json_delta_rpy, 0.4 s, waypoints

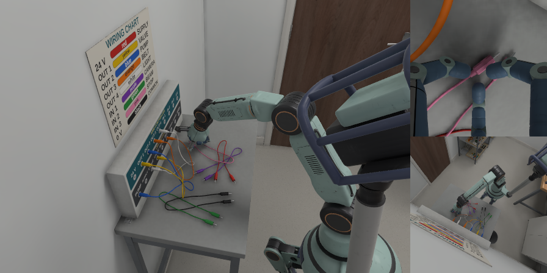R 604 -131 15, 35 -16 -92, 2 -98 18, 22, tips 0 -20 133, 16 9 133, -16 9 132. Base. Camera 131 664 829, 35 -68 -64, -89 -45 -2

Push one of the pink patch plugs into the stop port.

{"arm": {"position": {"x": 2.9, "y": -1.6, "z": -18.0}, "rotation": {"roll": 0.0, "pitch": -0.2, "yaw": 0.0}, "grip": 0.09, "thumb": {"thumb_x": 0.0, "thumb_y": 5.0, "thumb_z": 0.0}, "index": {"index_x": -3.9, "index_y": -1.8, "index_z": 0.4}, "middle": {"middle_x": 3.9, "middle_y": -1.9, "middle_z": 0.1}}, "base": {"forward": 0.1, "left": 0.0, "turn_left": 0.0}}
